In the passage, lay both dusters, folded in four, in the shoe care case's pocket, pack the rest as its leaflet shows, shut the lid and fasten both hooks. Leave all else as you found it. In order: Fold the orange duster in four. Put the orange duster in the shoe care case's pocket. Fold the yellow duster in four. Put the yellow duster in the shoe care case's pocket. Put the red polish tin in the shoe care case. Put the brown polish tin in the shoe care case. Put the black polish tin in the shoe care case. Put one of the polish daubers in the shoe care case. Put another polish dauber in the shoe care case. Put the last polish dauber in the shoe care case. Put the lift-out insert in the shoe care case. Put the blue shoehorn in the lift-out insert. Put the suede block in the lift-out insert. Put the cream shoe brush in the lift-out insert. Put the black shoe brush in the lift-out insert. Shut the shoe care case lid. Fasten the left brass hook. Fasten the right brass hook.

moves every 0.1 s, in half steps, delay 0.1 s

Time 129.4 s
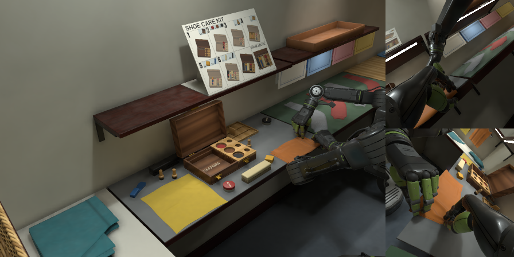C529 R621726624498600498423497436000t515537625i523549625m504547625r491540560l479539555e706677614 L636728610481570569518571432013t515475624i524448626m507445626r490459565l479461559e588699515

Rr499501497l500501498 Lt500496501r500500501
Lt500494500i499502499
Rl500501499 L499502494t499492499
Rr500501499l500501499 Lt499493500
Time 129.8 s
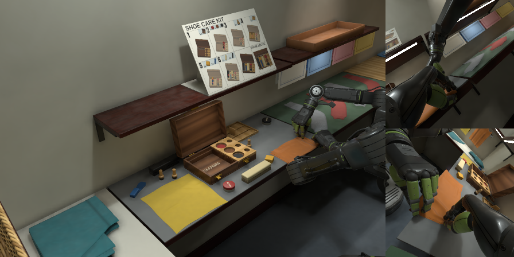C529 R621726624498600498423497436000t515537625i523549625m504547625r490541557l479540552e706677614 L636728609482570568518571432008t516469625i525447626m506445627r490460566l479461560e588699515

L499500494t500494500
Rr500501499l500501499 Lt500495500
Rr500501499l500501499 L501498496t500494500
L501496496
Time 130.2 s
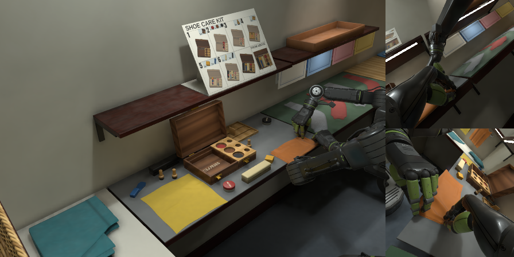C529 R621726624498600498423497436000t515537625i523549625m504547625r490542556l478541551e706677614 L636728609482571568518571432001t515463625i524447626m506445627r490460566l479461560e588699515

Rr500501499 L501494496t500493499
L500494497t500492499
L500492497
L500492497t501493498i499505499m500505498
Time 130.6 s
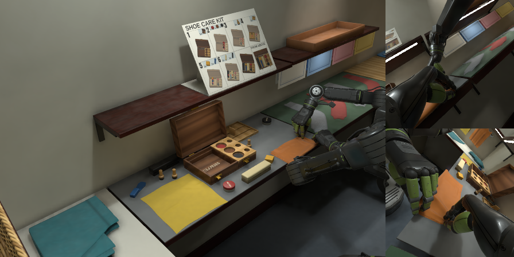C529 R621726624498600498423497436000t515537625i523549625m504547625r490543556l478542551e706677614 L636727608482571568518570431000t514460626i524447626m506446627r490460566l479461560e588699514

L498492499t502490496i498507498m500507497r500500497l500499498
L498492499t502488495i498508497m500508496l500500497
L501494498r500500497l501500497
Lr500500497l501500497
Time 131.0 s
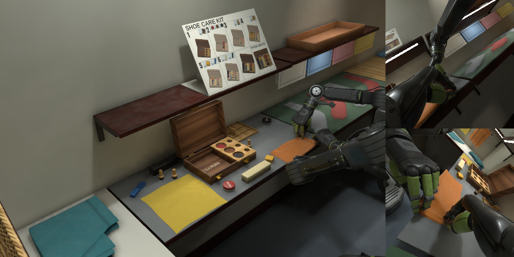C529 R621726624498600498423497436000t515537625i523549625m504547625r490543556l478542551e706677614 L636726609481571568518571431000t514460625i524449626m507447626r490460564l479461557e587699515

Lt502486496m499507497r500500497
Li498507498r500500497l500500498
Lt502485495m499508496r500499497l500500498
Li497508497l500500498
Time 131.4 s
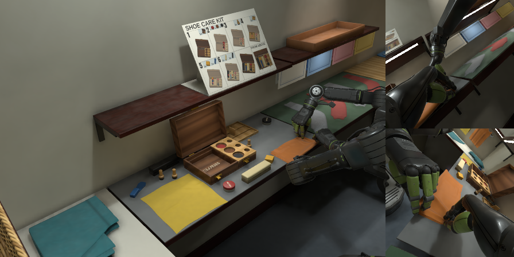C529 R621726624498600498423497436000t515537625i523549625m504547625r490543556l478542551e706677614 L636726609482571568518571431000t514460625i525448626m507447626r490460560l479461554e588699515

Lt502484494r500499497l500499498
R500502497 L500496497501500498500i497508497
R498498496 L498492496502498497500t502483494m499509496r500499498l500499499
R497494495501500498500 L497488495503496493500l500499499
R492484491504500495500 L495480491506494487500r500499499l500499499
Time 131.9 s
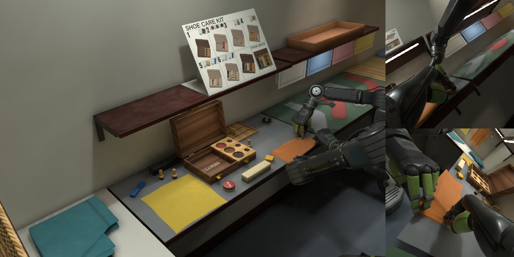C529 R621726624498600498423497436000t515537625i523549625m504547625r490543556l478542551e706677614 L636725609482571569519571432000t514460625i524448626m507447626r490459557l479460552e587699514

R487474487507500495500 L493474487508492481500i497509496m498509495r499499499l500499499
R484468488505500497500 L490470487510490478500t502482493e496506489
R483466486504500495500 L490468487512488476500t503480492i497510496m498510494e497506490
R483468486505500494500 L490468484510488478500t504478492i497511496m499511494r500499500
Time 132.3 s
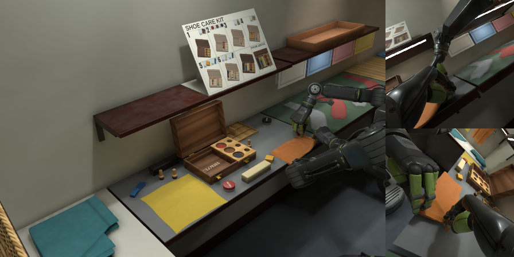C529 R618722622501600501423502436000t515537625i523549625m504547625r490543556l478542551e704675615 L634720607487569571533571438000t513460625i524448626m506447626r490457556l478458551e587700512

R483470486507500495500 L488472483510490478500t504477490i497512495m499512493
R483474486507500495500e481478505 L485472480512490476500t504477491m499513494
R483474486507500495500 L483472479510488478500
R481474485505500494500 L483472479510488478500
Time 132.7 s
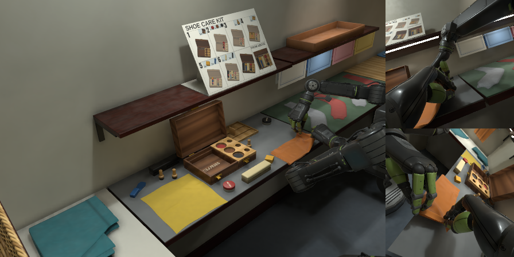C529 R615716620506600505424508436000t515537625i523549625m504547625r490543556l478542551e700671616 L631714604493565576550568447000t513459625i525449626m505446627r490457556l478458551e586702508

R481476485505500494500 L482474481510490478500m500513493e495506483
R481480485507500495500 L481478479510490478500e494506482
R481482482505500497500 L479480478512488476500e496508479
R481484482505500497500 L479482475510488475500
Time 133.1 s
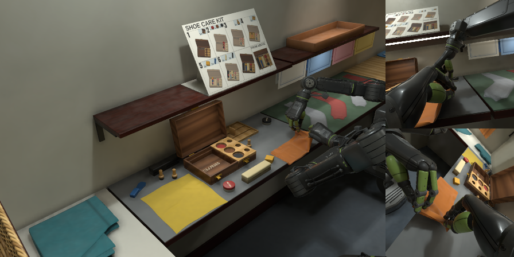C529 R611712617511599508424514436000t515537625i523549625m504547625r490543556l478542551e695668616 L627709601497560580565562456000t513459625i525449626m505446627r490457556l478458551e585704505

R478484483507500495500 L477484474509488476500
R477488481505500494500 L477486474510490478500
R477488481505500494500 L476486473512490476500
R478490483507500495500 L474490474512488476500
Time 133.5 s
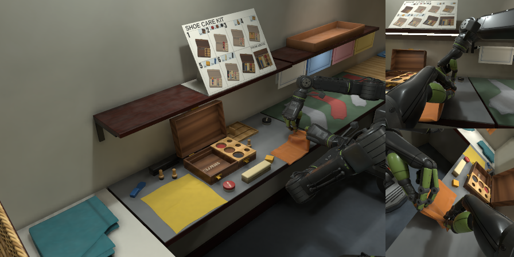C529 R607709613515598512425519437000t515537625i523549625m504547625r490543556l478542551e689665615 L622705596500554584579552467000t513458625i525450626m505446627r490457556l478458551e585707499

R479492481507500495500 L476494473510488478500e497508475
R478494483507500495500 L476496473510488478500
R478496483507500495500 L476496473509488476500
R478498483507500495500 L476500473509488476500
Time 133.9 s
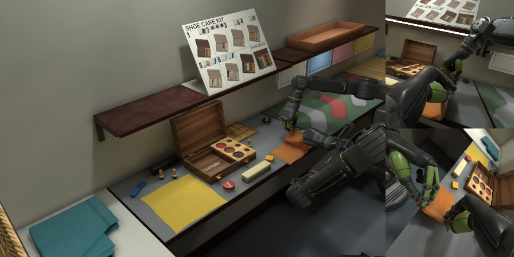C529 R603708609519597516426525437000t515537625i523549625m504547625r490543556l478542551e683663613 L616704592501547588589540478000t513458625i525450625m505446627r490457556l478458551e585709493

R478500483507500495500 L476502473510490478500
R480502484505500494500 L476504473512490476500
R480504484504500495500 L476508473510488478500e498506470
R480506484505500497500 L476510473510488478500
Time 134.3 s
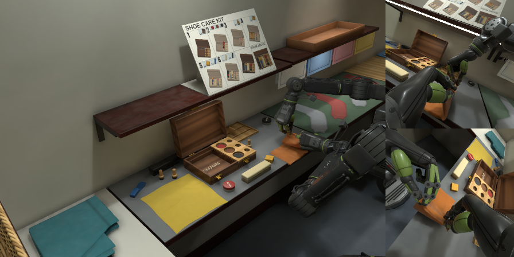C529 R598709605524595519427530438000t515537625i523549625m504547625r490543556l478542551e676662610 L610704587502540592596524488000t512458625i525450625m505445627r490457556l478458551e585711486

R480508487507500495500 L477512474510488478500
R481508485507500495500 L479514475509488476500
R483510486507500495500 L479516475509490476500
R483512489507500495500 L480518477510490478500
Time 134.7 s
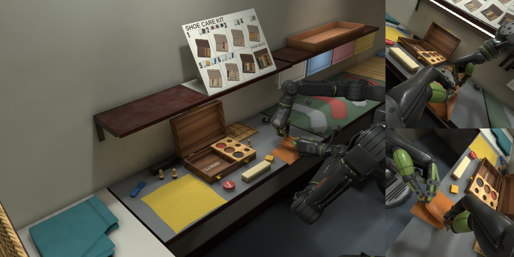C529 R594710601527593522429535439000t515537625i523549625m504547625r490543556l478542551e670661607 L604707582500532595600508498000t512458625i525450625m505445627r490457556l478458551e586713479

R483514489505500497500 L483522476509488479500
R485516490505500497500 L483524476507488478500
R486516492507500495500 L483524476506490479500e523514462
R488516493507500495500 L483526479505492484500e532518457
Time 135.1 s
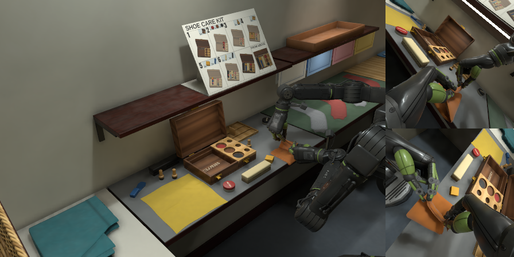C529 R590714598531592526430540441000t515538625i523550626m504547625r490543556l478542551e664662603 L600711578497526597599491506000t512458625i524450625m506445628r490457556l478458551e588715473

R489518494507500495500 L488528480504496488500e532516457
R490520497505500497500 L489530481502498494500e530512460
R490520497505500497500 L488532483500498497500e529510464
R491522498507500495500e479496481 L490532484500498497500e529508467
